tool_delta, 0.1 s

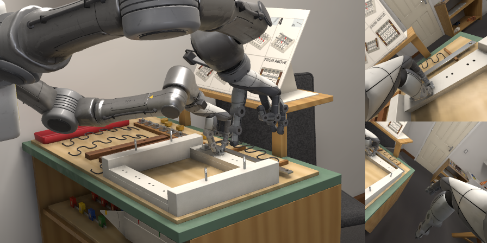R 130 357 1187, 0 100 0, 81 0 58, 104, tips 9 -10 133, 26 112 135, 7 113 135, -11 43 72. L 77 528 1629, 3 100 2, -80 3 -60, 3, tips 16 -37 134, 17 -63 135, 7 -49 68, -11 -46 60. Base. Camera 592, -1 26 96, 100 5 0

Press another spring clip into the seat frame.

R500500500t500500500r500500501 L500500500500500500497t501490497i502511496m500500500r500500499 B500500500
